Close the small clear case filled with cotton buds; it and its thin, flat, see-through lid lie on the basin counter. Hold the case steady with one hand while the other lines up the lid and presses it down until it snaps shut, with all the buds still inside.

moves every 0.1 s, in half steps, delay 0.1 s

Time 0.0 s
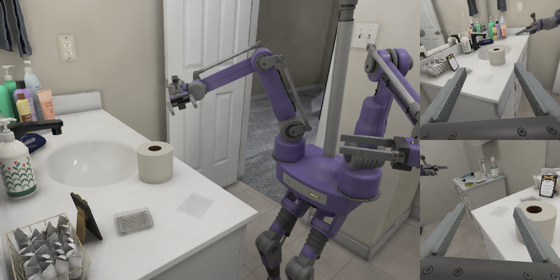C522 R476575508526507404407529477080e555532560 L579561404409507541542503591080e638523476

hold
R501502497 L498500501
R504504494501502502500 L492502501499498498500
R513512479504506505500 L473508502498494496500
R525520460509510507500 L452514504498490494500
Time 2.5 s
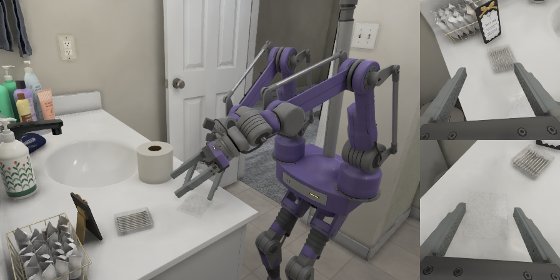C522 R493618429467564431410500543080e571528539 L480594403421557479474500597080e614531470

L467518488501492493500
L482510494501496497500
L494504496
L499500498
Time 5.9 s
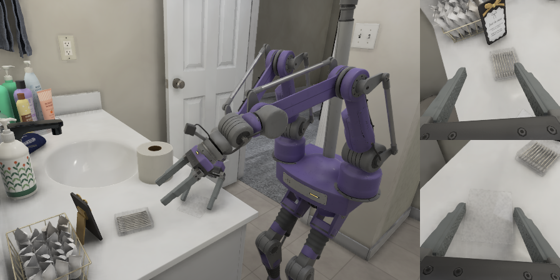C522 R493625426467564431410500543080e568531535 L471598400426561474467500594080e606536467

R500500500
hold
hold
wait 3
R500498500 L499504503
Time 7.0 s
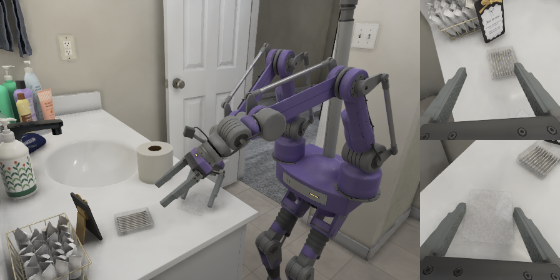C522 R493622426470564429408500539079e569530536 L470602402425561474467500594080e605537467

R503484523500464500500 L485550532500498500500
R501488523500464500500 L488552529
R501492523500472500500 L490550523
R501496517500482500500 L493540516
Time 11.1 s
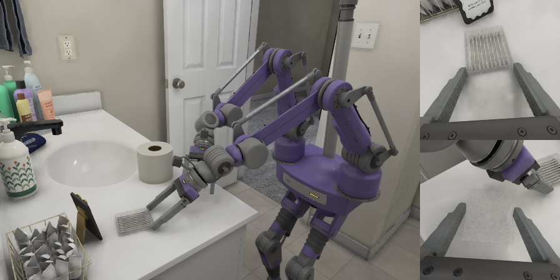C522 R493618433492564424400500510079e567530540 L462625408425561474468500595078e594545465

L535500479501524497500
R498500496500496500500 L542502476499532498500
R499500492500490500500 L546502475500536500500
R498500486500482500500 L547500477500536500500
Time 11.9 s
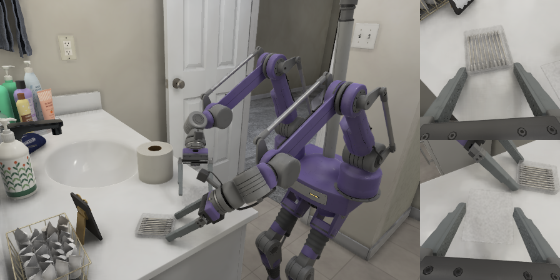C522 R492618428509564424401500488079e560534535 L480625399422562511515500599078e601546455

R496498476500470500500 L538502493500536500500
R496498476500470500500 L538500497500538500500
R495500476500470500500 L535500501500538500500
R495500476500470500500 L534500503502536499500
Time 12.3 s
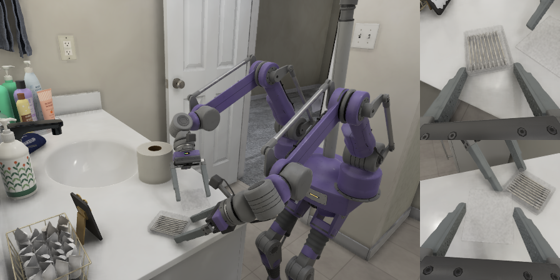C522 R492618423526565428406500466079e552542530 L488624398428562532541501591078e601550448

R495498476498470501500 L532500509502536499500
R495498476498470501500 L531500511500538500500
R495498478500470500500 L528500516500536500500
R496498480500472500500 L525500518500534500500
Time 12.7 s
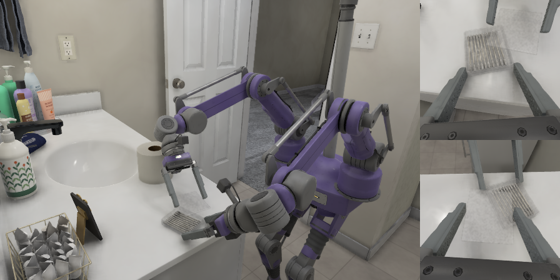C522 R490617418541564436416500446079e544552523 L495624400440561551565500576078e600556443

R496500484499478498500 L519500516500528500500
R497500488499484498500 L516500513500520500500
R500500494500490500500 L510500509500512500500
R499500498 L504500505
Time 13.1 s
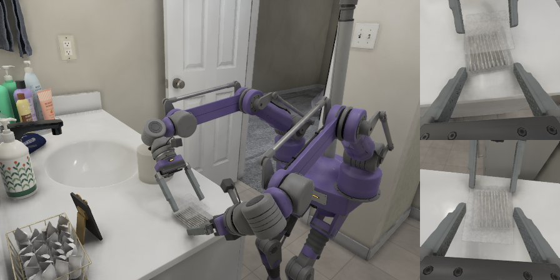C522 R490617415551564443426500433079e538566517 L499624403450562561578500563078e598560440

R499500498 L501500502500502500500
R500500500500500500500
R500500500
hold
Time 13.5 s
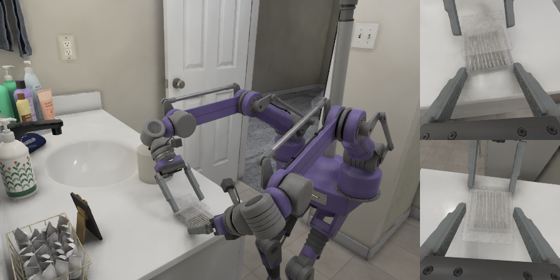C522 R490617414552564444426500433079e537568516 L500625404451562562579500562078e598561440

L500500500500500500510
hold
hold
R501500497 L500500500500496500500
R503500497 L502500499500494500500
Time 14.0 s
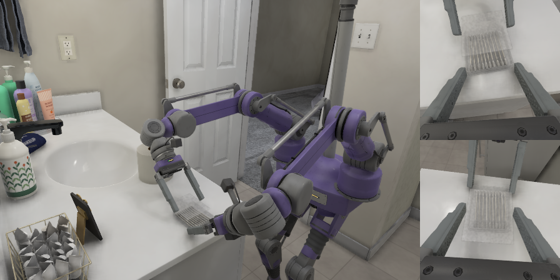C522 R490617414552564444426500433079e537568516 L500625404451562562579500562080e598561440

R508500493500498500500 L505500496500490500500
R513500488 L507500495500488500500
R514500486500498500500 L505500496500490500500
R514502486 L501500497500494500500
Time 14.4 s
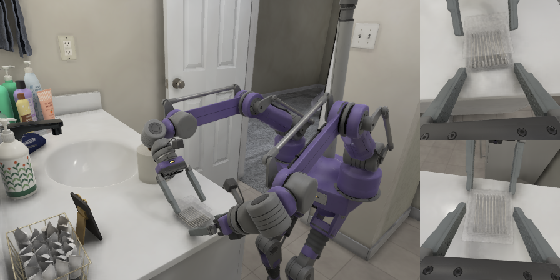C522 R491617413552564444427500432079e538568515 L500625403447562558574500567080e600557441

R509502490
R504500494
hold
L500500500500500500496
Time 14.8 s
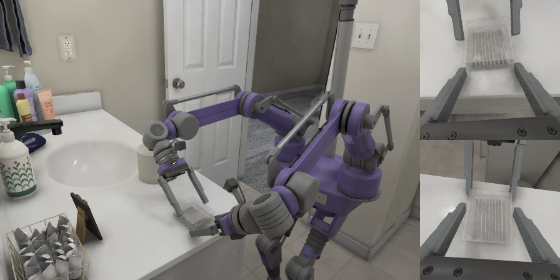C522 R493617411552564444427500432079e538569514 L500625403446562557573500569080e600556442

hold
hold
L500500500500500500496
hold
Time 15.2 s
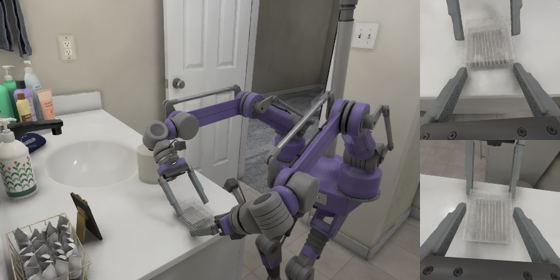C522 R493617411552564444427500432079e538569514 L500625403446562557573500569077e600556442

hold
R502502499
R502504499
R502508499500498500500
R499510498
R499510498
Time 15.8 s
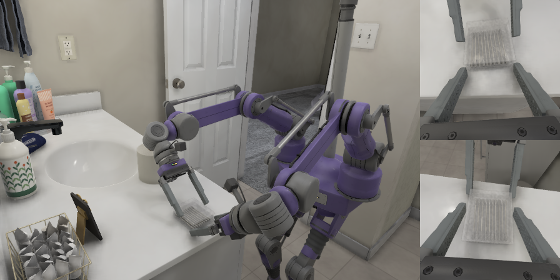C522 R493618411553564444427500431079e538569514 L500625403446562557573500569077e600556442

R500508500
R500506500
hold
hold
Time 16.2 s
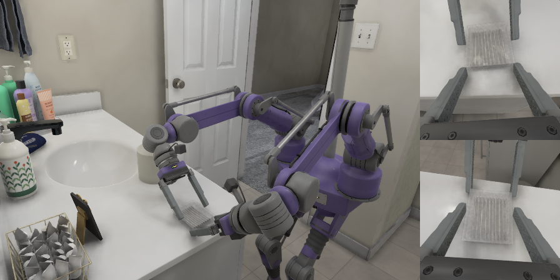C522 R493620410553564445428500431079e538570513 L500625403446562557572500569077e600556442

R500504500501500502492
R500506500
R500508500
R499510498
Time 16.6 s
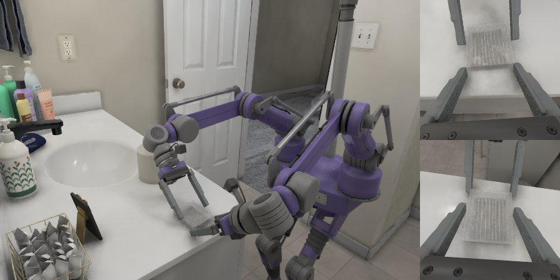C522 R493620410553564444428500431079e538570513 L500625403446562557572500569077e600556442

R501514497
R501516497
hold
R501518497
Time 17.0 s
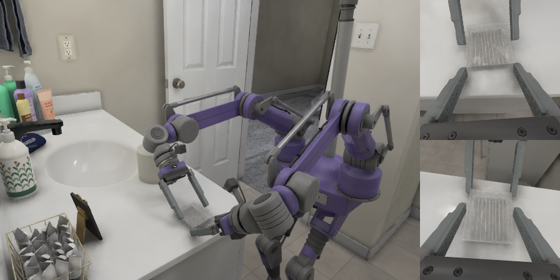C522 R493620410553564444428500431079e538570513 L500625403446562557572500569077e600556442

R501518497503500501500
hold
hold
R501520497503500503490
hold
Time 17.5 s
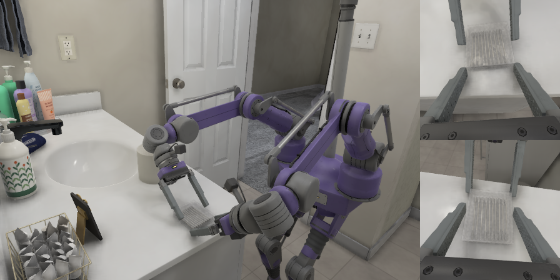C522 R493620410553563444427500431079e538570514 L501625403446562557572500569077e600556442

R501524497
R503526497
R502526495
R502528495
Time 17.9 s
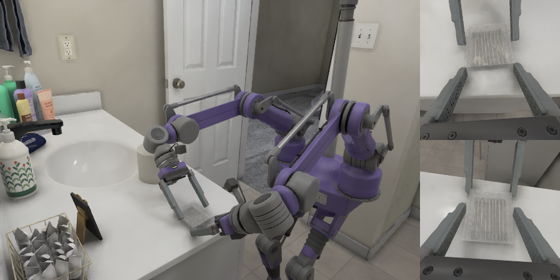C522 R493620410553563443427499431079e538569514 L501625403446562557572500569077e600556441

hold
hold
R501520497
R501514497
R499508498
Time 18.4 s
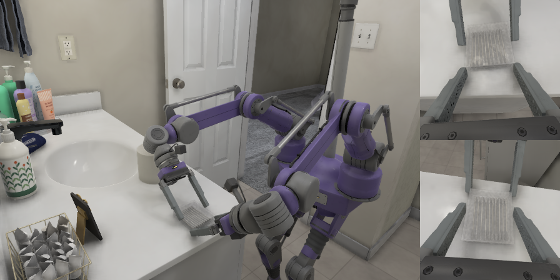C522 R493620410553563443427499431079e538569514 L501625403446562557572500569077e600557442

R499502498
hold
R500500500502500499510
R500500500500500500500
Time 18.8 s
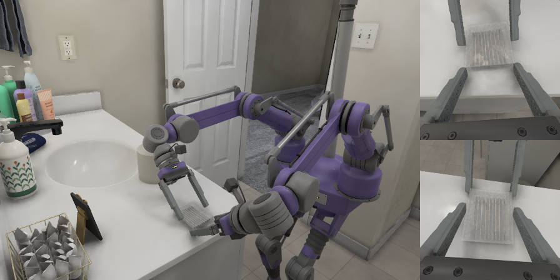C522 R493620410553564444428500431079e538570513 L500625403446562557573500569077e600556442

hold
hold
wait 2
R500498500
R500496500
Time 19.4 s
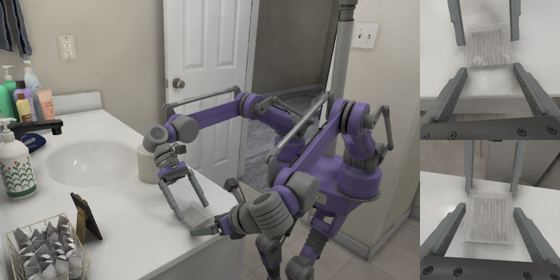C522 R493620410553564444428500431080e538570513 L500625403446562557573500569077e600556442

R500494500
R500492500
R501492502
R501494502
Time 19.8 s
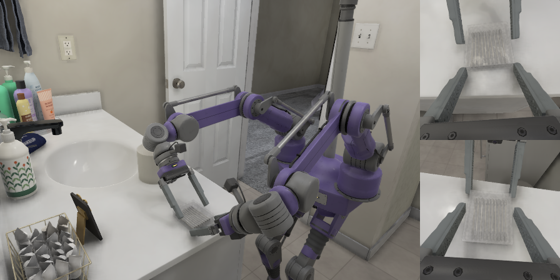C522 R493619410553564444428500431080e538569513 L500625403446562557573500569077e600556442

hold
hold
hold
R500500500500500500460
hold
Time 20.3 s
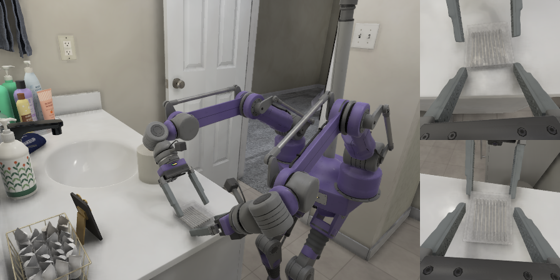C522 R493618410553564444428500431080e538569514 L500625403446562557573500569077e600556442

hold
hold
hold
hold
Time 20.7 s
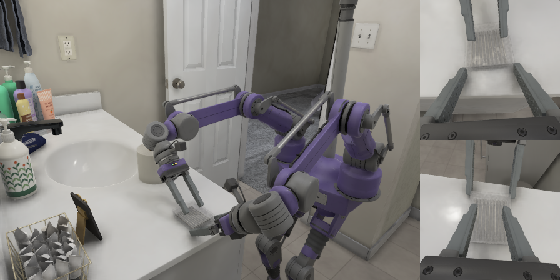C522 R493618410553564444428500431040e538569514 L500625403446562557573500569077e600556442

R500502500
R500506500
R500508500
R499510498
R501514497
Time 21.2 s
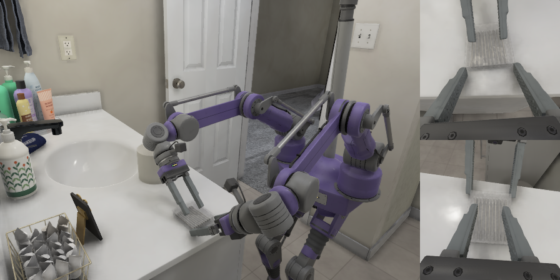C522 R493619410553564444428500431040e538569514 L500625403446562557573500569077e600556442

R502518499
R501524497
R498530496
R498534496
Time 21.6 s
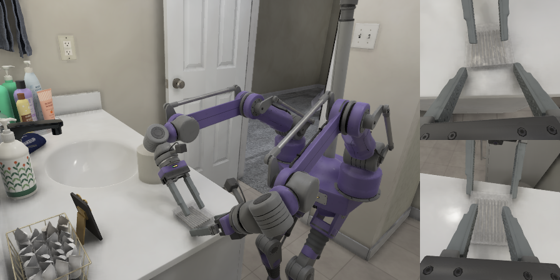C522 R494619410553563444428500431040e538569513 L500625403446562557572500569077e600556441

R497534497
R496534495
R496534495 L500500500
hold
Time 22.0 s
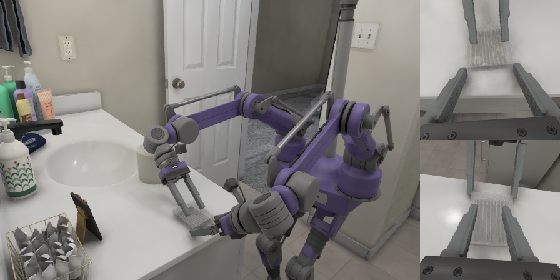C522 R494619410554562443428500431040e538570514 L500625403446562557572500569077e600557441

hold
R496532495
R496528495
R495520498
R495512498
R495504498
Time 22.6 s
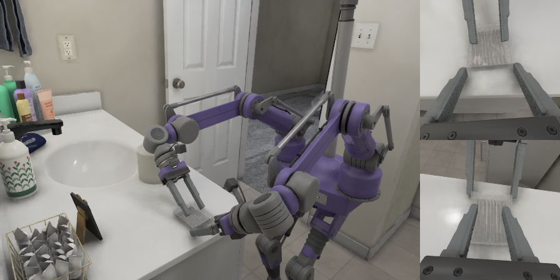C522 R494619410554562443428500431040e538570514 L500625403445562557572500569077e600557442

R496494500
R495482504 L498500501500498500500
R492474507501500502510 L496500500500496500500
R485474517 L489500500500488500500
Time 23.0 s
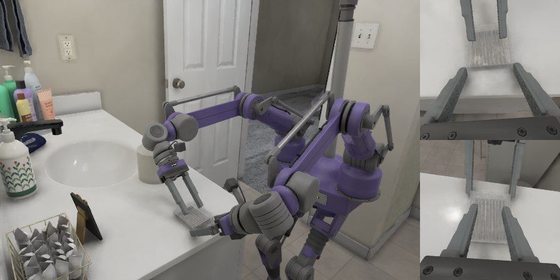C522 R493618411553564444428500431040e538570514 L500625403445562556572500569077e601556442

R478478524500500500520 L481500501500480500500
R472480531 L474500504500472500500
R466482533500500500520 L467502505500466500500
R471486529 L465500504500462500500
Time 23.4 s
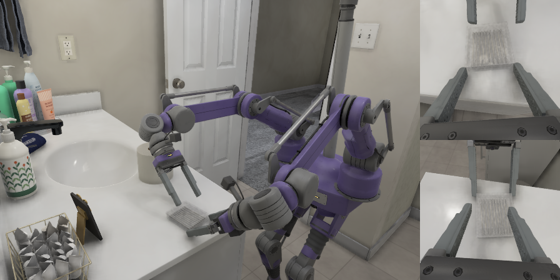C522 R488612415553564444428500431060e536570516 L496625403438562548562500579077e602552445

R479492522 L463500504500462500500
R489496511 L463502504500462500500
L462502507500464500500
L462500507500464500500
